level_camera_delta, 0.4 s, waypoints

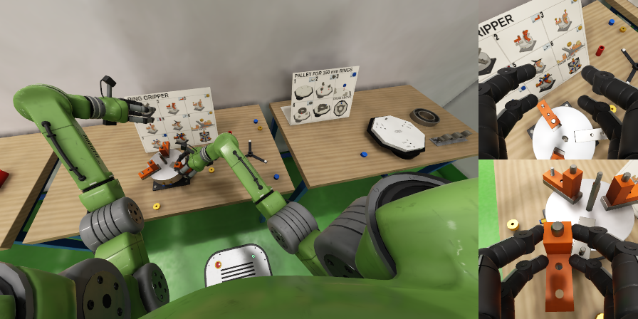R -239 569 345, -78 62 4, 5 0 100, 22, tips 18 -19 146, 18 19 146, -18 19 145, -18 -19 146. L -348 390 475, 33 65 69, 90 0 -43, 45, tips 18 31 147, 18 -31 147, -18 -31 147, -18 31 147. Base. Camera 740, 0 83 56, 100 0 0

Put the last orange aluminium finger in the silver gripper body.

R449493545501529500485t500518492i500473488m500474488r500526488 L500500500500500500501t500501500i500500500m500500500r500500500 B500500500
